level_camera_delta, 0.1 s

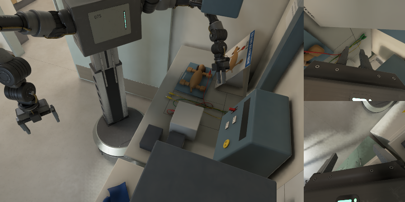R -462 744 517, 0 100 0, 86 0 52, 110. L 445 909 966, 13 76 -63, 40 -63 -67, 32. Base. Camera 1873, 0 75 66, 100 -1 0

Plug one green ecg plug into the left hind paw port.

R500500500 L504511462517509476500 B500500500
